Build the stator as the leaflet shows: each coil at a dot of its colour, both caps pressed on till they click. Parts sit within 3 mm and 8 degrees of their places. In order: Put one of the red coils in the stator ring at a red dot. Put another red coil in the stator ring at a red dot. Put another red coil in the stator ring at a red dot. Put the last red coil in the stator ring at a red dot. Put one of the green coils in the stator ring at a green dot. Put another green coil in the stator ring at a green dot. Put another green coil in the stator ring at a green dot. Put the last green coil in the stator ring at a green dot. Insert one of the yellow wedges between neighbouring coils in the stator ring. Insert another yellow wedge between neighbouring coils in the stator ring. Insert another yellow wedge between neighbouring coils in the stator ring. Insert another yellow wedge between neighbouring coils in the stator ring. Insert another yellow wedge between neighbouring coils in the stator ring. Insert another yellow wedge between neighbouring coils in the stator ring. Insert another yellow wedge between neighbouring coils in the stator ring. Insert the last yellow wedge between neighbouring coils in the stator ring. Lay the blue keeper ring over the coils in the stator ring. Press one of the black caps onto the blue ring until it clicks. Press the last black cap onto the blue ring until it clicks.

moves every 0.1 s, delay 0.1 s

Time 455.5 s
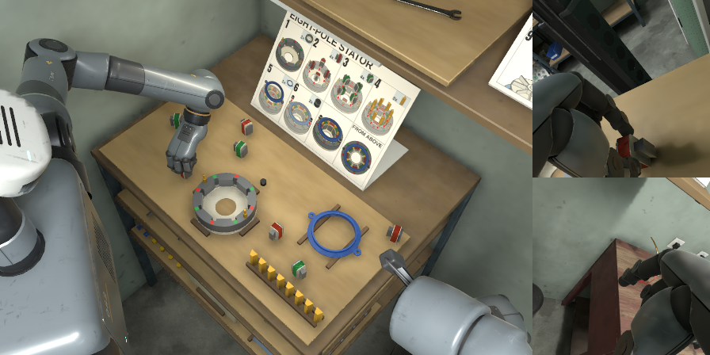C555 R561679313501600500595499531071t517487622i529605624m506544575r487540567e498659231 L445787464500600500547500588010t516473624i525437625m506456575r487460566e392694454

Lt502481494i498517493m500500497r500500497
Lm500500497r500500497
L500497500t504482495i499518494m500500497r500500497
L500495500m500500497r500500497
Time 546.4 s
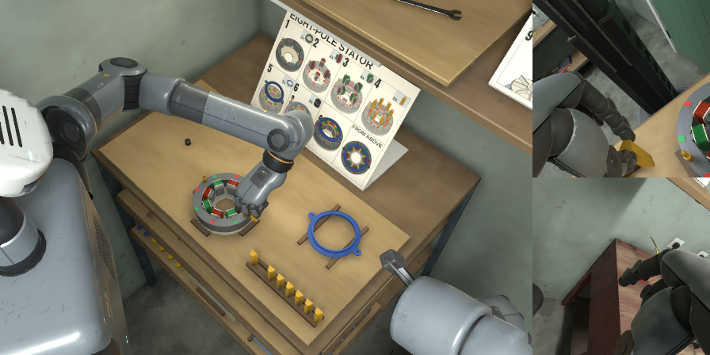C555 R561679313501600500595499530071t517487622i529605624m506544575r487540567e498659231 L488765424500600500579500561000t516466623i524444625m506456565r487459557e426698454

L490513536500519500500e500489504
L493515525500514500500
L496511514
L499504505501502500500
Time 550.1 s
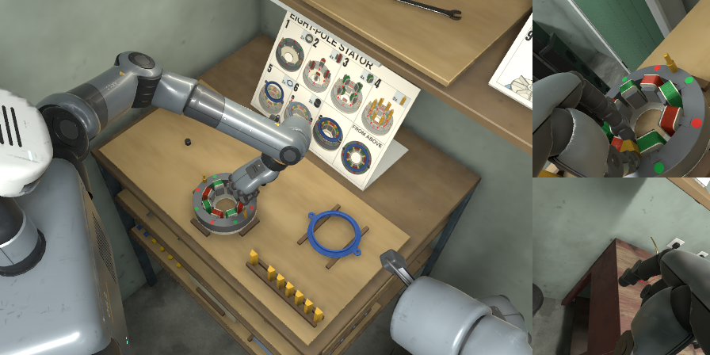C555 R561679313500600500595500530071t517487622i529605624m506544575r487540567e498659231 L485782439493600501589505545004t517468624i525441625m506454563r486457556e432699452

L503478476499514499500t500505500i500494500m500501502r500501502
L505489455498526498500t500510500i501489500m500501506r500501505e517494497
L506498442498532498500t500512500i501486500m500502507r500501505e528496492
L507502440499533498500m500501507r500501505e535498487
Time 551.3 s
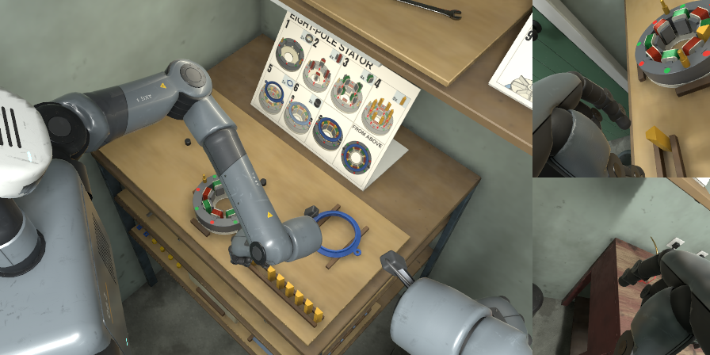C555 R561679313501600500595499530071t517487622i529605624m506544575r487540567e498659231 L490778394500600500591500459025t517482624i526425625m506457574r487459566e458696440

hold
hold
L499504512t500494500i500505500
L499509522
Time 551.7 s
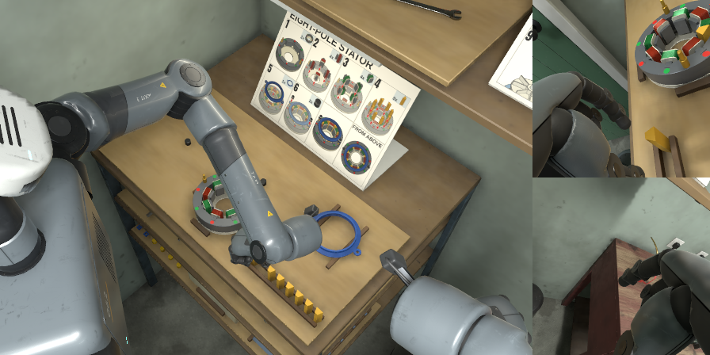C555 R561679313501600500595500530071t517487622i529605624m506544575r487540567e498659231 L490779396500600500591500459023t517481624i526426625m506457574r487459566e457695441

L499513518500501500500i500505500
L500515507t500496500i500505500
L500512500t500496500i500505500
L500507499t500496500i500505500
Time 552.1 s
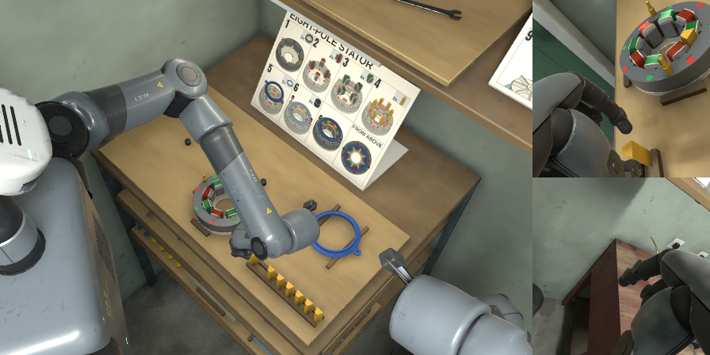C555 R561679313501600500595499530071t517487622i529605624m506544575r487540567e498659231 L490784401500600500591500458013t517475624i525433625m506457574r487459566e455697441

Lt500496500i500505500
Lt500496500i500505500
L499500500t500496500i500505500
Lt500496500i500505500
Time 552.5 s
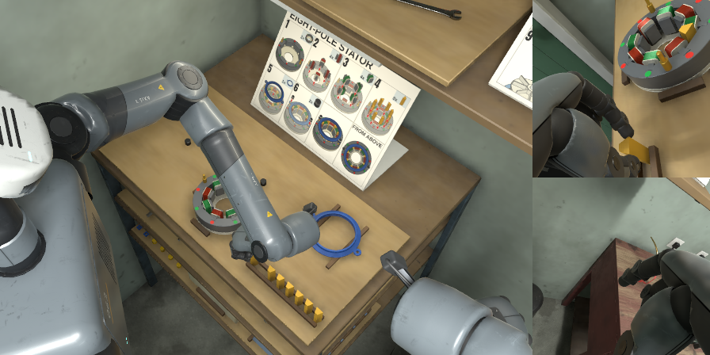C555 R561679313501600500595499530071t517487622i529605624m506544575r487540567e498659231 L490785401500600500591500458006t517470624i525439625m506457574r487459566e455697441

L500500500t500498500i500505500
Lt501497499i500503499
Lt501492498i499506497m500500498r500500498
Lt501489497i499508496m500500497r500500497
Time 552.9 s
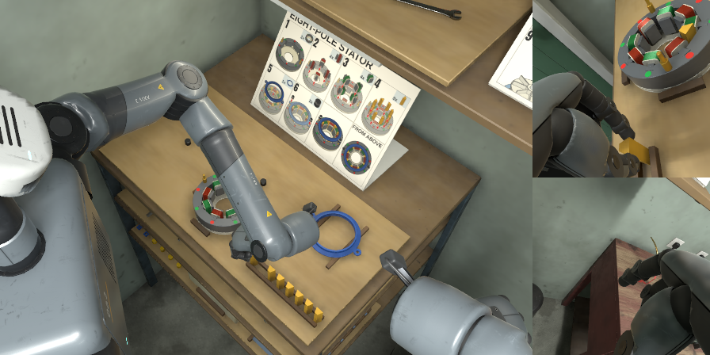C555 R561679313501600500595499530071t517487622i529605624m506544575r487540567e498659231 L490785401500600500591500458005t517470624i525441625m506457574r487459566e455697441

L500498500t501490497m500500497
L499494501500499500500t502490497i499510497m500500497r500500497
L498484503500497500500m500500497r500500497
L496477507500494500500m500500497
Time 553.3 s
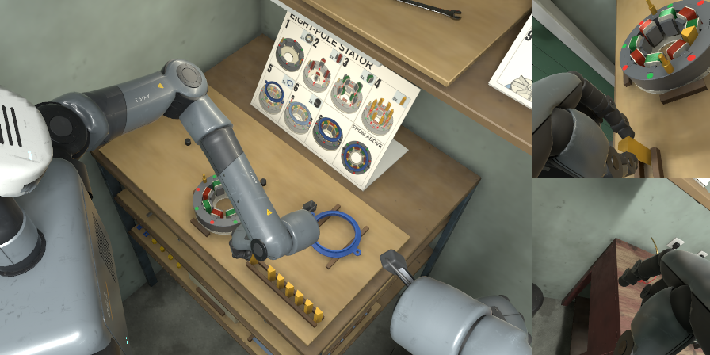C555 R561679313500600500595500530071t517487622i529605624m506544575r487540567e498659231 L490782401500600500592500460002t516468623i525441625m506457570r487459562e455696442

L490477519500482500500t503490497i499511496m500500497r500500497
L483480531500470500500t503489497i499512495m500500497
L478484539500464501500t503488497i499513495m500500497r500499497
L477487541500462501500m500500497
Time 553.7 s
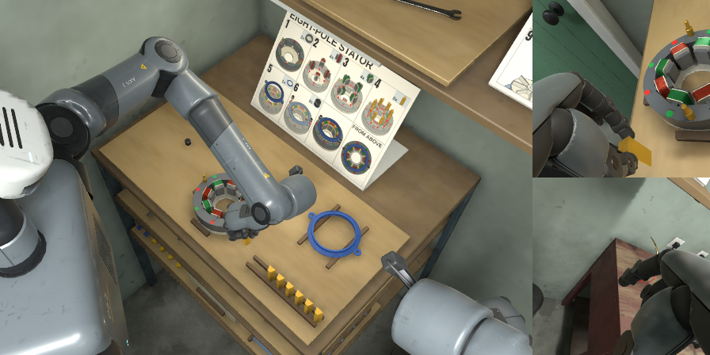C555 R561679313500600500595500530071t517487622i529605624m506544575r487540567e498659231 L483773413501600500600499497002t516468623i525442625m506456566r487459559e442688452

L477491542500460501500m500499498r500499498
L477496541500460501500r500499499e459475515
L478499541500460501500
L478500540500461500500
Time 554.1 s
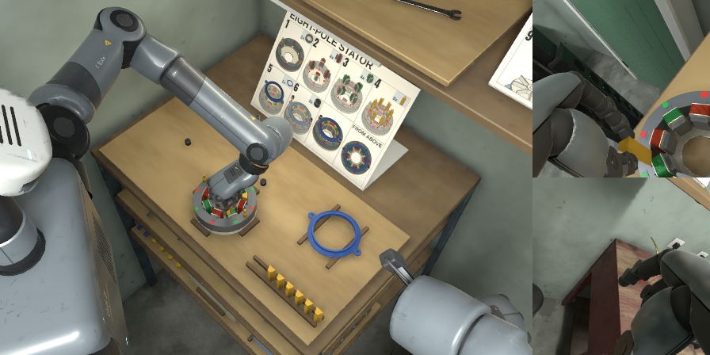C555 R561679313501600500595499531071t517487622i529605624m506544575r487540567e498659231 L473771431500600500584500555003t516468623i525442625m506456564r486458557e423678459

L479500538500464500500
L481500534500469500500
L486501526500476500500
L490501519500482500500
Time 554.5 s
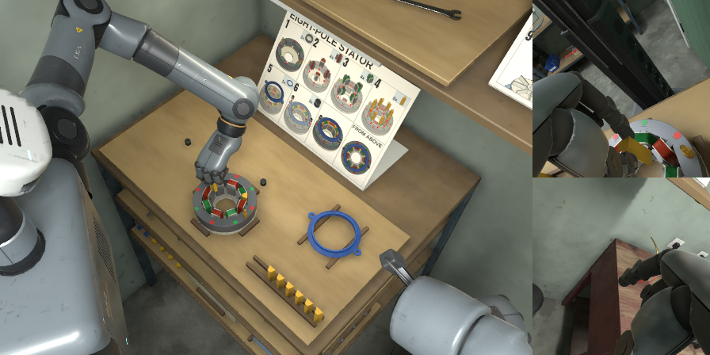C555 R561679313501600500595499531071t517487622i529605624m506544575r487540567e498659231 L466771444500600500553500585003t516468623i525442625m506456564r486458557e413672460

L495501510500490500500
L499500503
hold
L500500500500500500500
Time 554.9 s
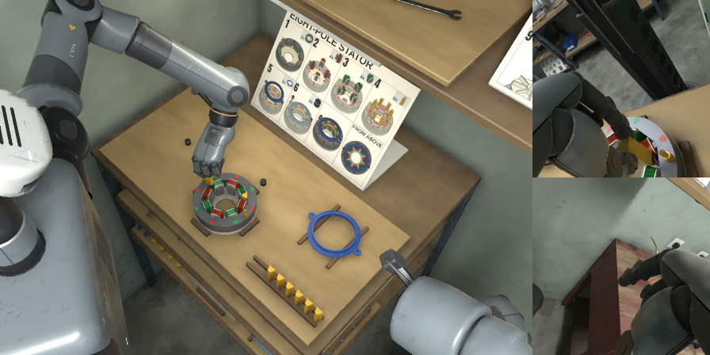C555 R561679313500600500595500530071t517487622i529605624m506544575r487540567e498659231 L464771448500600500541500591003t516468623i525442625m506456564r486458557e409669460

L499501500500499500500
L500504499499494500500t504487496m500499499
L502506499498490500500
L502507499499492500500
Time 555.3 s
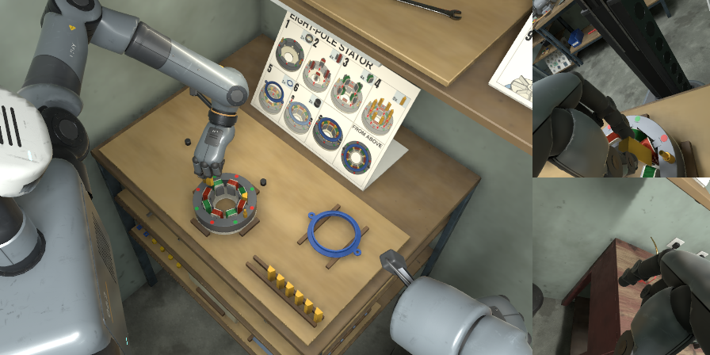C555 R561679313501600500595499530071t517487622i529605624m506544575r487540567e498659231 L464772448500600499534501594003t516468623i525442625m506455563r486458557e409670460

L500507500
L500507500500500500500
L500506500
L499508500
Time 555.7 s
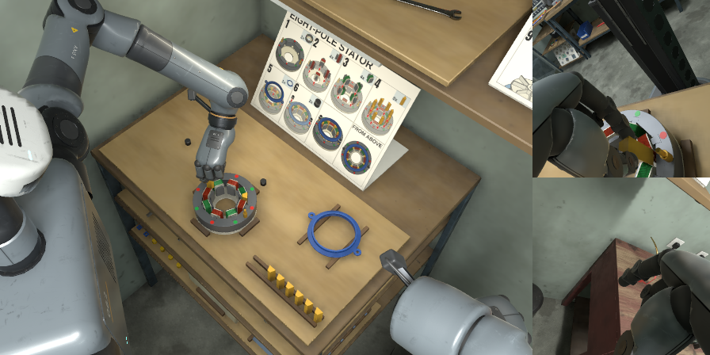C555 R561679313501600500595499530071t517487622i529605624m506544575r487540567e498659231 L464775448500600498531501595003t516468623i525442625m506455563r486458557e410672460

L499510501
L499511501
L499511501
L499510500
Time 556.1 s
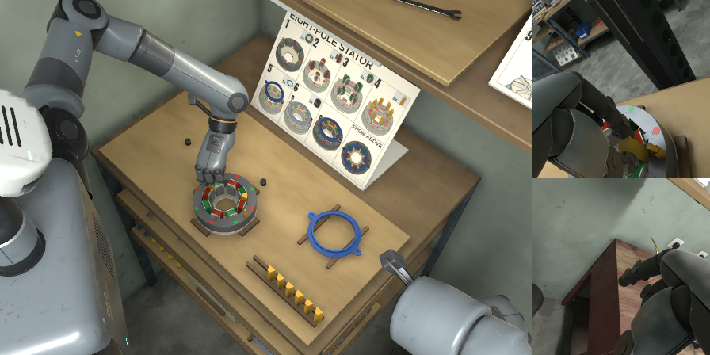C555 R561679313501600500595499530071t517487622i529605624m506544575r487540567e498659231 L464780448500600498531502595003t516468623i525442625m506455563r486458557e411675460

L500507500
L500504500
L500503500
hold
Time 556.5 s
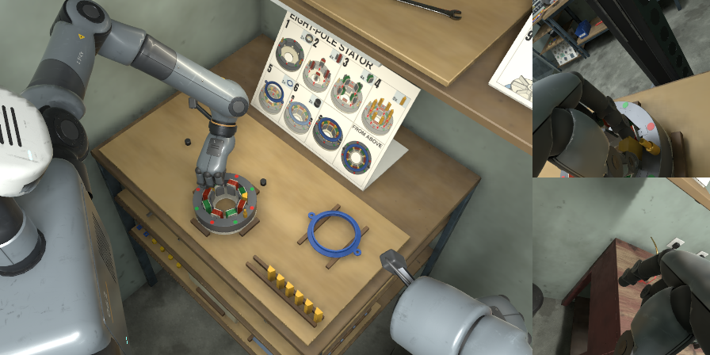C555 R561679313501600500595499530071t517487622i529605624m506544575r487540567e498659231 L464783448500600498531501595003t516468623i525442625m506455563r486458557e411676460

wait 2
L500501500t502494499i499507498
Lt500501500i500501500
Li500499500
L500498499t500501500i500499500
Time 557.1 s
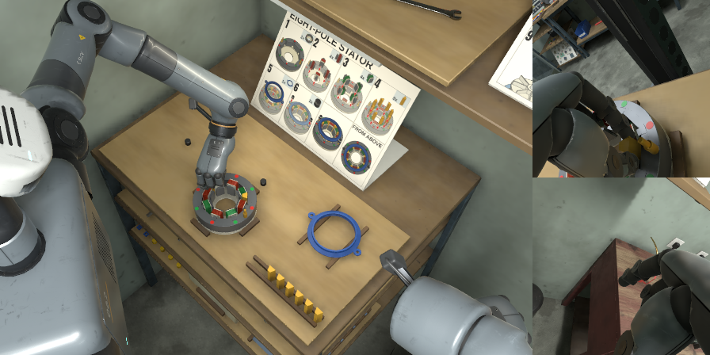C555 R561679313501600500595499530071t517487622i529605624m506544575r487540567e498659231 L464783448500600498531501595005t516469623i525441625m506455563r486458557e412677460

L502487497t500501500i500498500e500488501
L506477493t500502500i500497500e498483501
L517479478500501500500t501508500i501491500m500501504r500501504
L527486462t501509500i501489500m500500506r500501505
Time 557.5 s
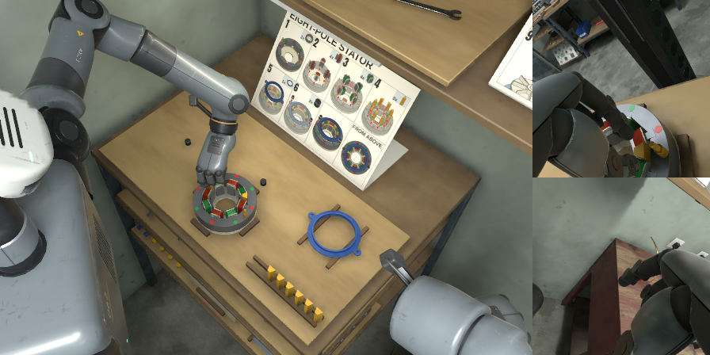C555 R561679313501600500595499531071t517487622i529605624m506544575r487540567e498659231 L466777446500600499531501595009t516471623i525438625m506455563r486458557e412672460

L534493454500502501500m500500506r500501505
L537496452500502500500m500500506r500501505
L536499452500502500500m500501505r500501505
L535501452500502500500m500501504e532517494
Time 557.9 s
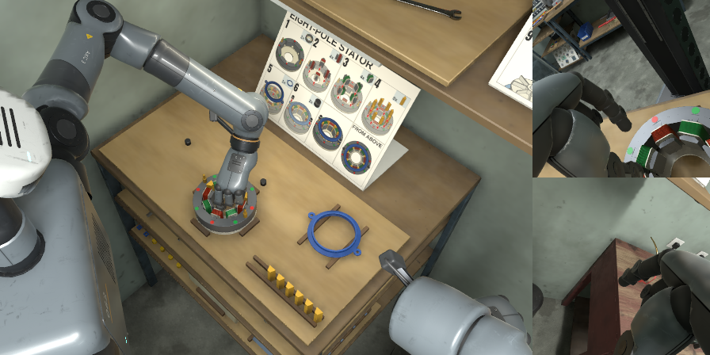C555 R561679313501600500595500530071t517487622i529605624m506544575r487540567e498659231 L481774426500600499534501594021t517479623i526428625m506455571r487459564e422679459

L535504453500502500500e537519490
L535506453501502499500e536521487
L534508454m500500501e536521484
L531507458500501499500e535518482
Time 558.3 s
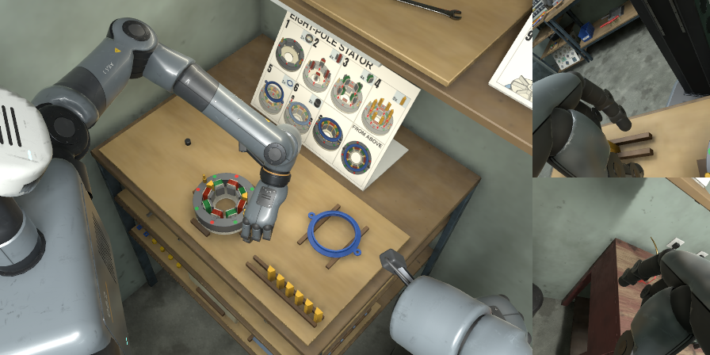C555 R561679313501600500595499530071t517487622i529605624m506544575r487540567e498659231 L496776405500600500537500593021t517480623i526428625m506456574r487460566e439688454

L526505465500502499500e529514483
L519505473e522511485
L510503485
hold
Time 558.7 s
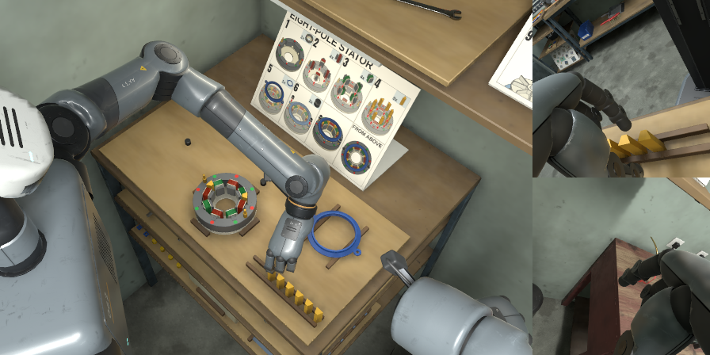C555 R561679313500600500595500530071t517487622i529605624m506544575r487540567e498659231 L506778392500600500539500592021t517480623i526428625m506456575r487460566e448693448

hold
hold
hold
hold
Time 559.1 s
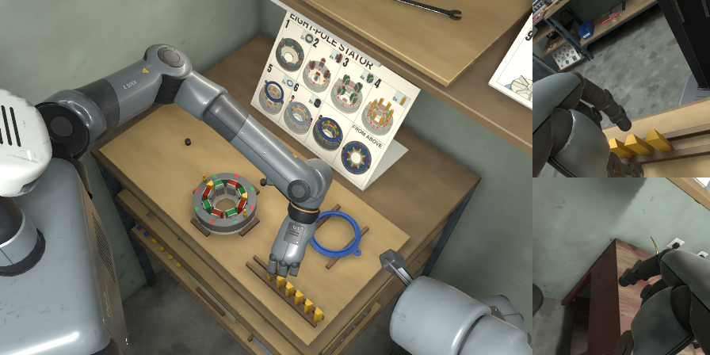C555 R561679313501600500595499530071t517487622i529605624m506544575r487540567e498659231 L507778391500600500539500592021t517480623i526428625m506456575r487460566e448693448

L489504498t500495500i500506500
L478508498500501500500
L482512499i500506500
L493513500t500496500i500506500
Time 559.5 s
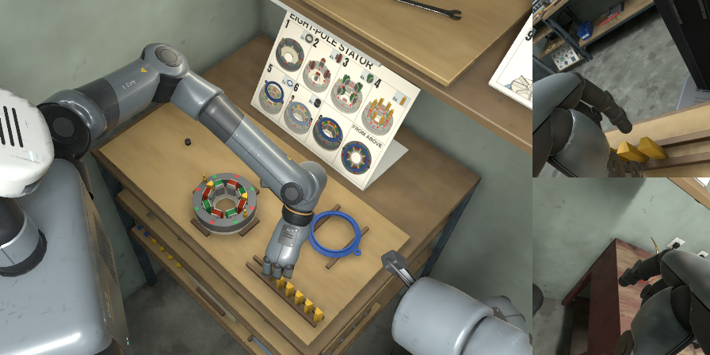C555 R561679313500600500595500530071t517487622i529605624m506544575r487540567e498659231 L502780390500600500539500592016t517476623i525432625m506456575r487460566e446693449

L499512499i500506500
L501508500t500496500i500506500
Lt500496500i500506500
Lt500496500i500506500
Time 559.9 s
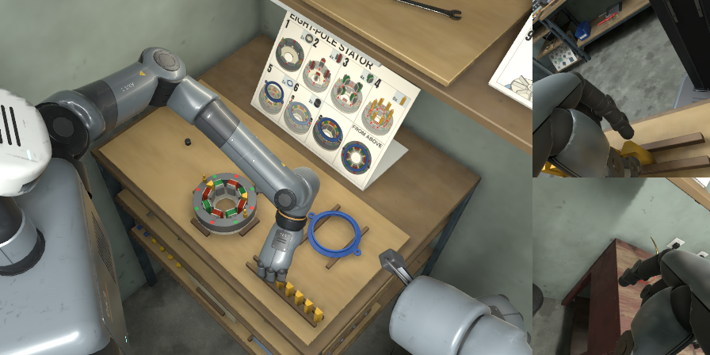C555 R561679313500600500595500530071t517487622i529605624m506544575r487540567e498659231 L501785390500600500539500592007t517472624i525440625m506456575r487460566e445696448

Lt500496500i500506500
Lt500496500i500507500
L500500500t500498499i500504498
Lt501493498i499508496m500500498r500500498
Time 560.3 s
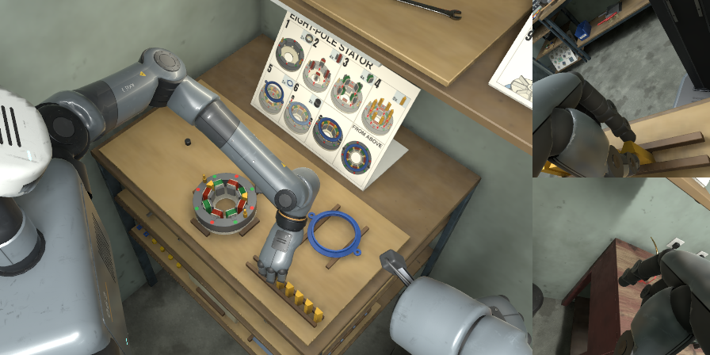C555 R561679313501600500595499530071t517487622i529605624m506544575r487540567e498659231 L501785390500600500539500592002t517469624i524444626m506456575r487460566e445696448

Lt502487496i499512494m500500497r500500497
Lt502486496i499512495m500500497
L500497500i499512495m500500497r500500497
L500493500m500500497r500500497
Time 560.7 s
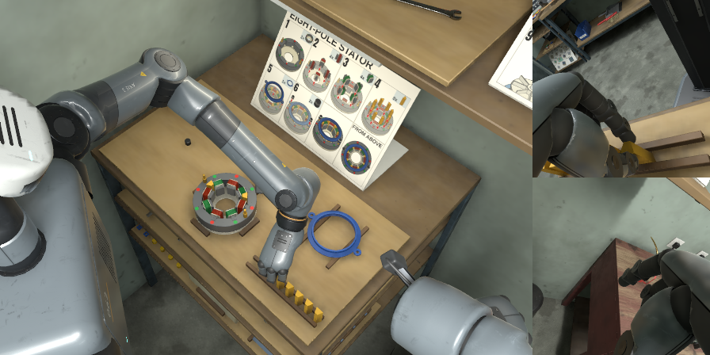C555 R561679313500600500595500530071t517487622i529605624m506544575r487540567e498659231 L501785390500600500539500592001t516468623i524446625m506456572r487460564e445696448

L499485502m500500497
L497478507m500500497r500500497
L493475521e487480513
L488477536m500500497r500499497e481478515
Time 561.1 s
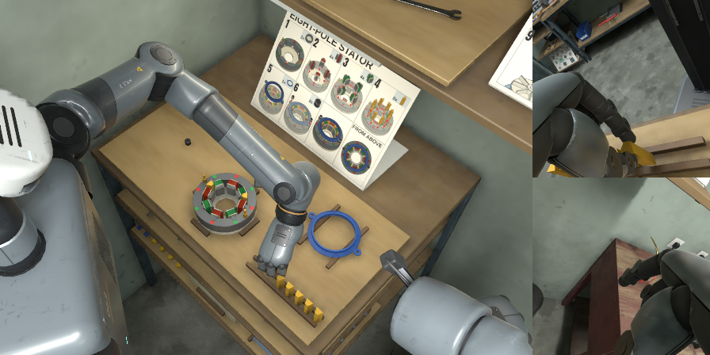C555 R561679313500600500595500530071t517487622i529605624m506544575r487540567e498659231 L500778393501600500539500592001t516468623i524446625m506456568r487460560e442690452

L485480546e475478515
L483481550m500500497r500499498e474478513
L483482551e474478511
L483484550
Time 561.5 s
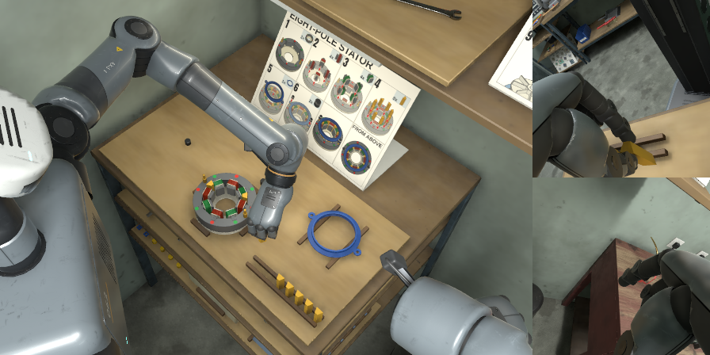C555 R561679313501600500595499531071t517487622i529605624m506544575r487540567e498659231 L493769413501600500539500592001t516468623i524446625m506456565r487459557e430680458

L484491551500499501500t504487496m500499499r500499499
L483501551
L484508547
L487511541
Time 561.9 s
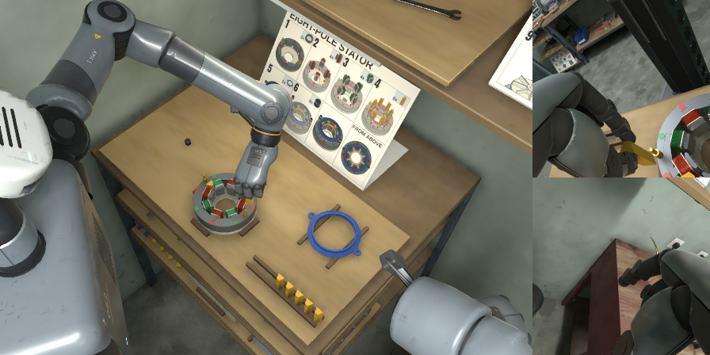C555 R561679313501600500595499531071t517487622i529605624m506544575r487540567e498659231 L486766435500600500538500592001t516468623i524446625m506455564r486458556e422676460

L490512531
L492511522e501500500
L496506512e502498500
hold
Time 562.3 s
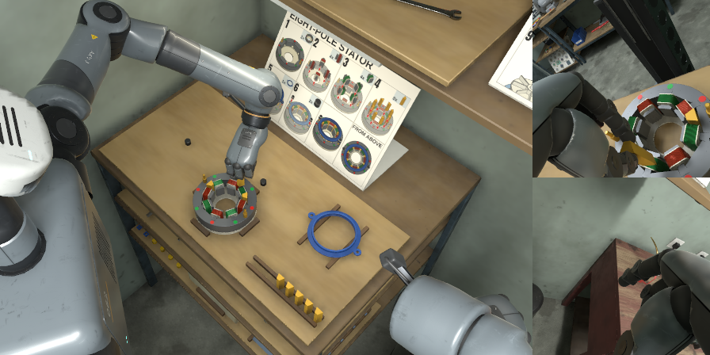C555 R561679313501600500595499530071t517487622i529605624m506544575r487540567e498660231 L481771447500600499538501592001t516468623i524445625m506455563r486457556e421677460

hold
hold
L498503498501498500500
L497506497501496499500
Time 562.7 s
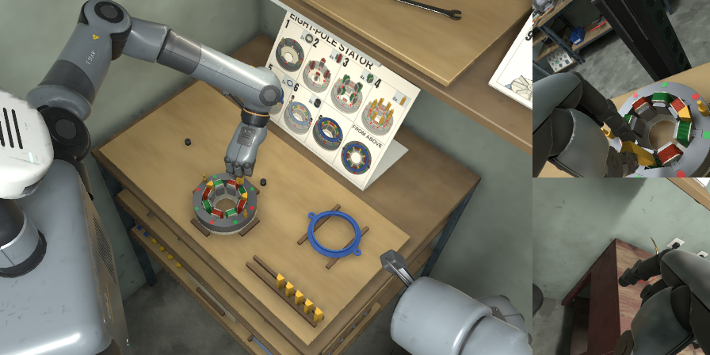C555 R561679313501600500595499530071t517487622i529605624m506544575r487540567e498660231 L482771447500600500538500592001t516468623i524445625m506455563r486457556e421677460

L497507498
L499506499
L500507499
L501507500
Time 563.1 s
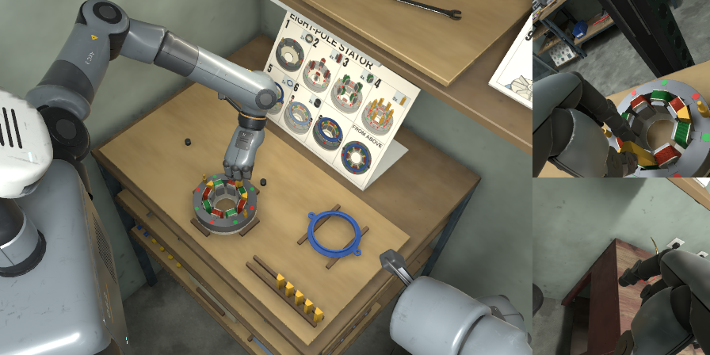C555 R561679313501600500595499530071t517487622i529605624m506544575r487540567e498660231 L481774447501600501535499594001t516468623i524445625m506455563r486457556e421677460

L501508501
L500510501
L500511501
L501512501
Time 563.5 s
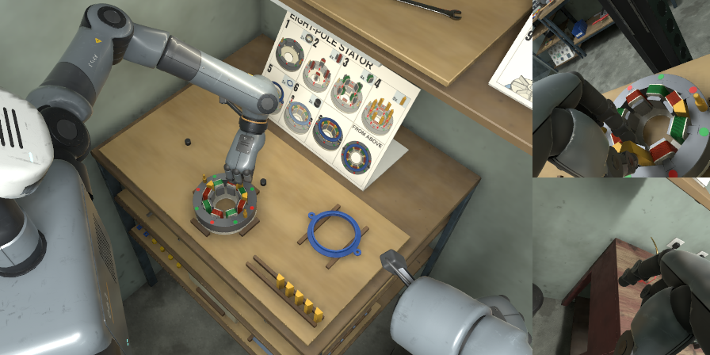C555 R561679313501600500595500530071t517487622i529605624m506544575r487540567e498660231 L481778447501600500535499594001t516468623i524445625m506455563r486457556e422680459

L501513500
L500512499
L499508500
L500505500
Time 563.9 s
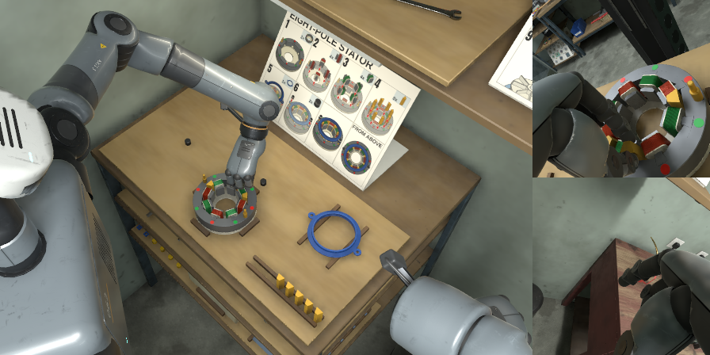C555 R561679313501600500595500530071t517487622i529605624m506544575r487540567e498660231 L481783447501600500535499594001t516468623i524445625m506455563r486457556e424684459

L500502500
hold
hold
hold
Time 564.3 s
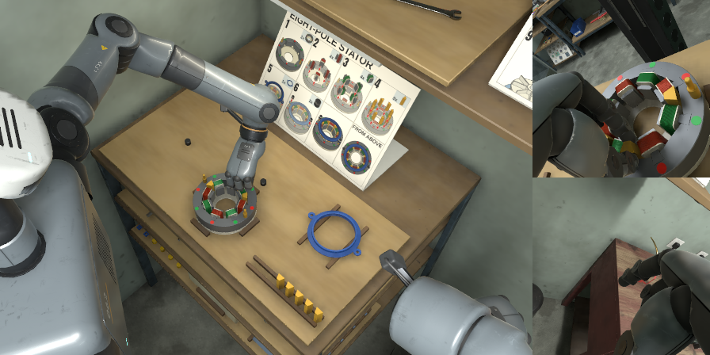C555 R561679313501600500595499530071t517487622i529605624m506544575r487540567e498660231 L481784447501600501535499594001t516468623i524445625m506455563r486457556e424684459

L500501500t503491498i499510497
Lt501497499i500503499
L500501500t500501500i500499500
L500499500t500501500
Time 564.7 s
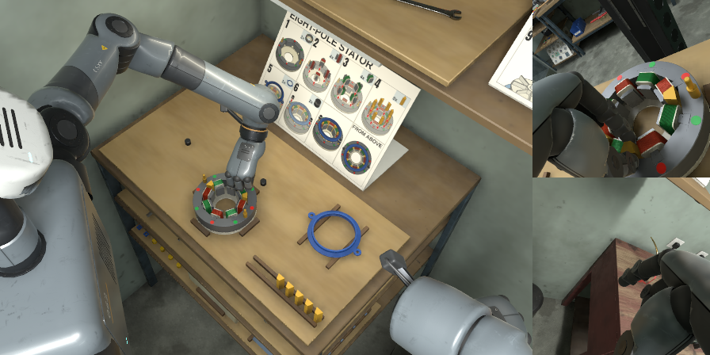C555 R561679313501600500595499530071t517487622i529605624m506544575r487540567e498660231 L481784447501600501535499594002t516469623i524445625m506455563r486457556e424684459

L501487500t500501500i500498500
L503475497t500502500i500498500
L510473481t500506500i501493500m500500502r500501502
L517480463t500511500i501486500m500501505r500501505
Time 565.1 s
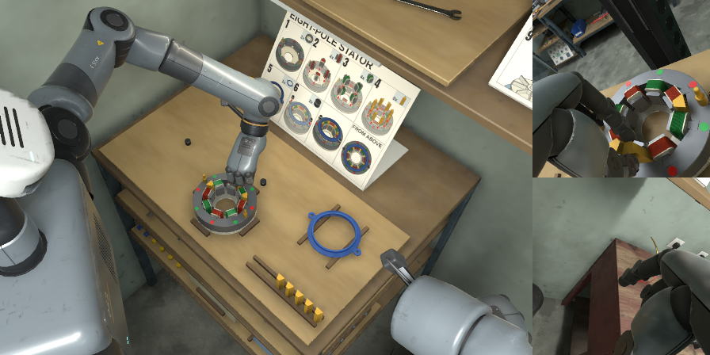C555 R561679313501600500595500530071t517487622i529605624m506544575r487540567e498660231 L483776444501600501535499594007t516472623i525441625m506455564r486458557e422680459

L523490452i501486500m500502507r500502507e517502497
L527498447500501501500t501505500i501491500m500501507r500502506e525509494
L528503445m500500506r500501505e528514492
L527506446499501500500t500499500e527516490
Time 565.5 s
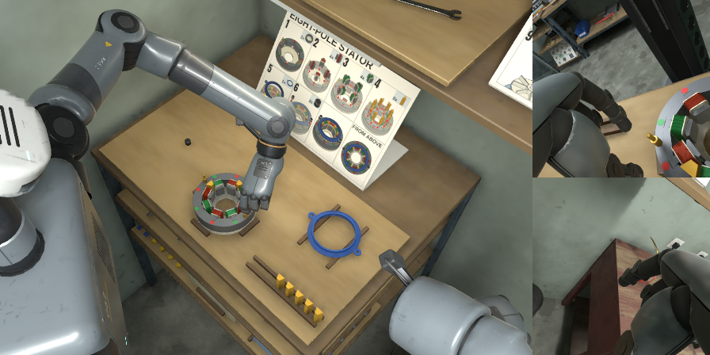C555 R561679313501600500595500530071t517487622i529605624m506544575r487540567e498659231 L494774422500600501536499593022t517480623i526428625m506457572r487460564e432683457

L526506447t500499500r500500502e529517487
L525505447499501500500m500500501e531517484
L524505450e531516482
L523504454500501499500e529514481
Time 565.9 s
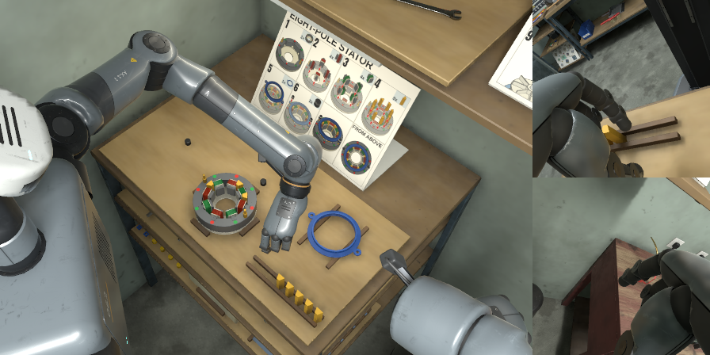C555 R561679313501600500595499530071t517487622i529605624m506544575r487540567e498659231 L504777402499600500537500593021t517480623i526428625m506456574r487460566e442689452

L519504461e523511483
L515503469e519508485
L507502484
hold
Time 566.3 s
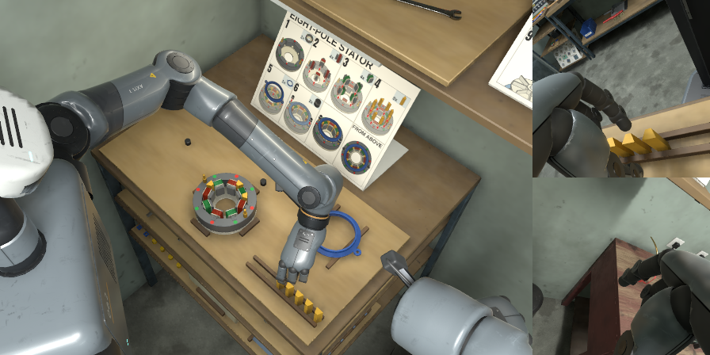C555 R561679313500600500595500530071t517487622i529605624m506544575r487540567e498659231 L512778386500600500538500592021t517480623i526428625m506457575r487460566e453694444

L499500501
L500500501500501500500
hold
hold
